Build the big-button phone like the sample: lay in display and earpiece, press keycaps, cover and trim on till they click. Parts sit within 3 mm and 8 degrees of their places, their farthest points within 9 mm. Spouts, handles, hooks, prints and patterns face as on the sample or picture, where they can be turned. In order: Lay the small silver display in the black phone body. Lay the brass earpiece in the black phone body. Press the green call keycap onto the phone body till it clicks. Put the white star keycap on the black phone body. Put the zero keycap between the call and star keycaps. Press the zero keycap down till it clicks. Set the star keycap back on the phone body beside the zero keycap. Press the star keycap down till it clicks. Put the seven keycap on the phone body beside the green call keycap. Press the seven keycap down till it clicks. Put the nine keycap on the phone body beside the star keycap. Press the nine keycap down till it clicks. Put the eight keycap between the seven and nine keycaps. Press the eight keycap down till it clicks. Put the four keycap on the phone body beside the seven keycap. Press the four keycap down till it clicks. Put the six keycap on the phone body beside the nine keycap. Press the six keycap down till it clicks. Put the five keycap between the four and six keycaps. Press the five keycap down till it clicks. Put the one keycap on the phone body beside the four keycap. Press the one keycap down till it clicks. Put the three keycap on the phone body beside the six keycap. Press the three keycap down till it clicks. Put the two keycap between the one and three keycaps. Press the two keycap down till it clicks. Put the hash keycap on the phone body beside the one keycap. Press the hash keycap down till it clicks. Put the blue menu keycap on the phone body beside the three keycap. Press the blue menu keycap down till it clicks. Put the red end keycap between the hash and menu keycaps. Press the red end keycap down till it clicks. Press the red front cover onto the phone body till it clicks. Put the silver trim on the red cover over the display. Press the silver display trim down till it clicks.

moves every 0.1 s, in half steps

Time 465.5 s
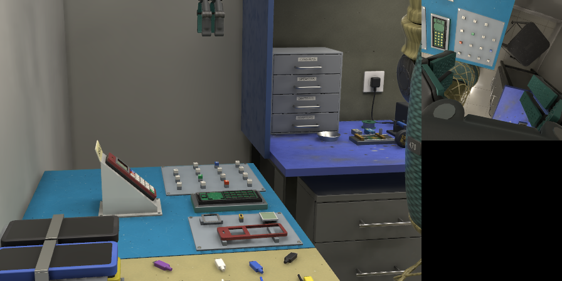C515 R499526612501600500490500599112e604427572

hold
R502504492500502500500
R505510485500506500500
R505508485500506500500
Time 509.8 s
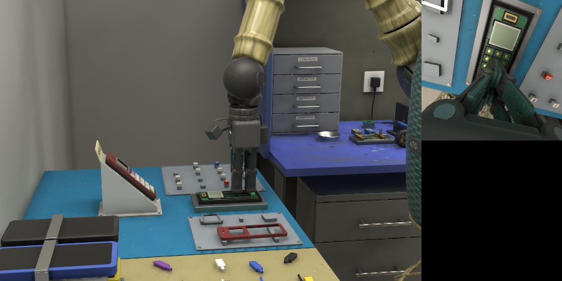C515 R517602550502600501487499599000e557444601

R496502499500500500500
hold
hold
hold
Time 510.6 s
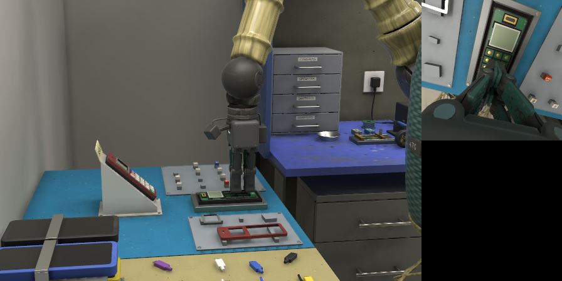C515 R517602550501600501487499599000e557444601

R505500503
hold
R500502500500500502500
hold
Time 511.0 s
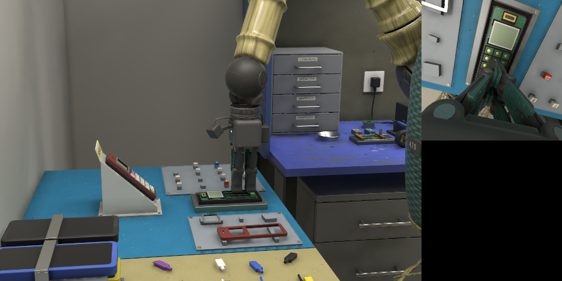C515 R517602550499600500487500599000e559443600

hold
R500494500
R500486500502500500515
R502478500
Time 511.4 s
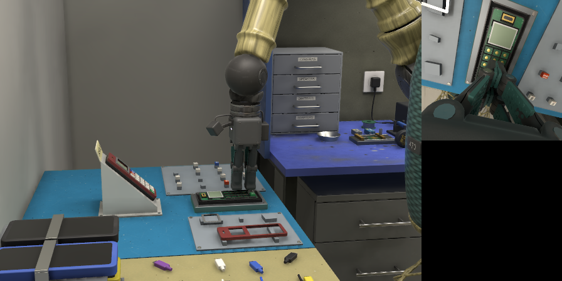C515 R517600550499600501487499599000e560442601

R502476498500500500500
R500486500
hold
hold
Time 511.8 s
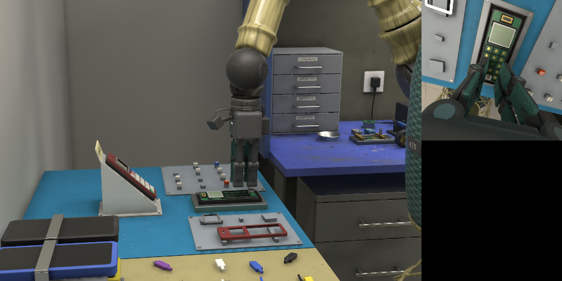C515 R517598550499600501487499599021e562441602

hold
R500498500
hold
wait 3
R502500500500498500500
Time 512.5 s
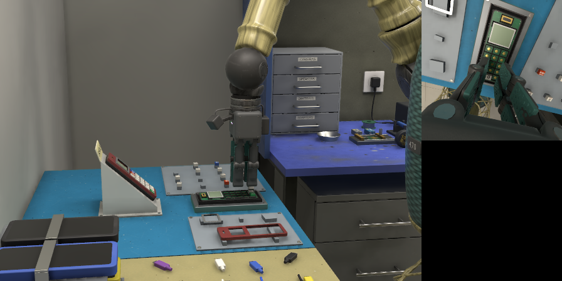C515 R517597550499600501487499599021e562441603

R502500500498496500500
R502500500496494497500e494502511
R502500500496492497500
R504500501496490497500e497502514
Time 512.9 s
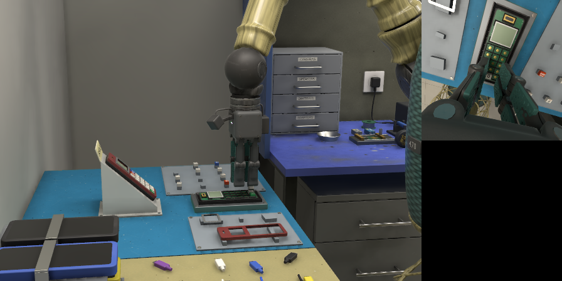C515 R517597551501600499482501598021e561441605

R505500503495488497500e497502516
R504500503493486496500e496502520
R504500503493482496500e495504523
R505500503492480498500e494506527
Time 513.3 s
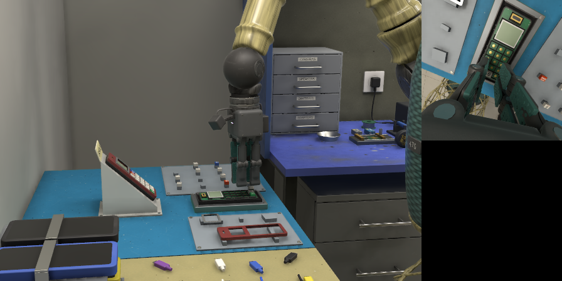C515 R518597551504600494472507596021e560442609

R505498503490480498500e493504531
R507498504488478498500e493506533
R505500503486476497500e493508535
R505500503486474497500e492510537
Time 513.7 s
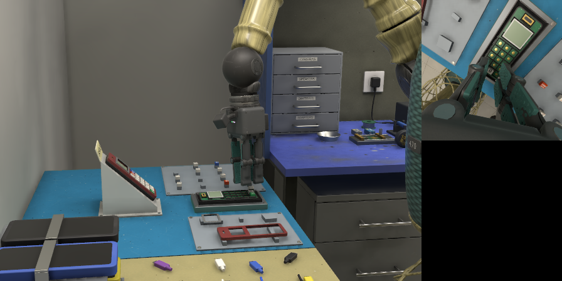C515 R520597552507599486456516588021e559443616

R505498503486474499500e494510540
R505498503484474501500e494510540
R505500503483472503500e493512542
R505500503483470503500e493514543
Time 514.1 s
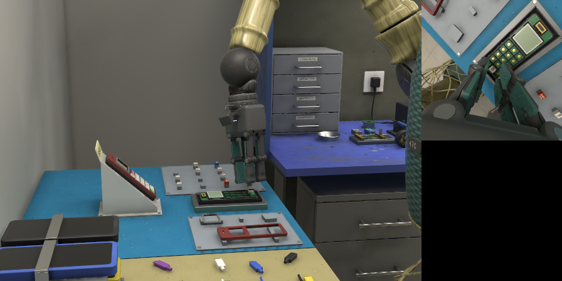C515 R521597553510597476439525575021e558445625

R504498503483470505500e495514544
R503496505482472507500e495514544
R503496505480472506500e497514546
R503498505480472508500e497516546
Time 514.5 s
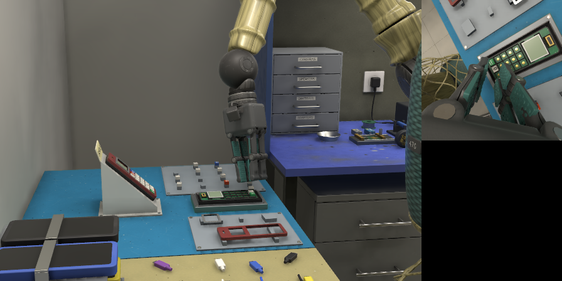C515 R522596554513593465423532555021e557448635

R503498505481472510500e497518544
R501498504481472510500e497518544
R501496504481474512500e497518544
R499498504481476512500e497518542
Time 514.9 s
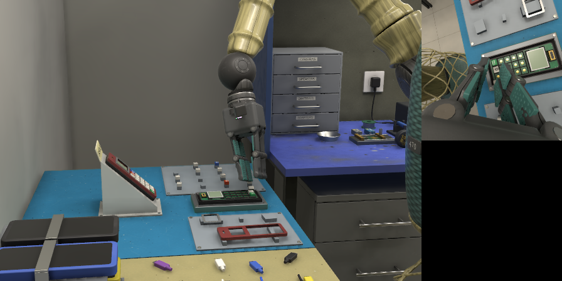C515 R522596555514588455411531533021e557452644

R499498504483476513500e498518540
R499498504483478515500e500518539
R501498506483480515500e502518539
R501498506485480515500e501518537
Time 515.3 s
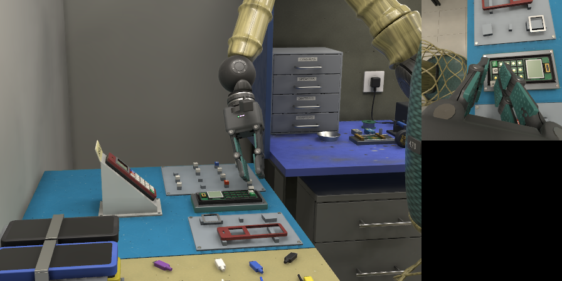C515 R522596556513583445404524514021e557456653

R499498504487482514500e501518533
R497498504487484514500e502516531
R499500504489486514500e500516529
R499498506489486514500e501514527
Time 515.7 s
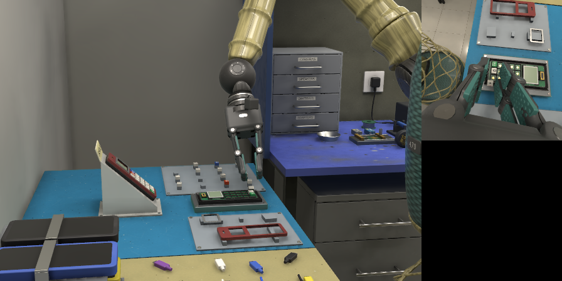C515 R522595557511578439401514499021e557460660

R499498506491488512500
R497500504492490511500e502512521
R498500502494492509500
R500500502494494509500e501510515
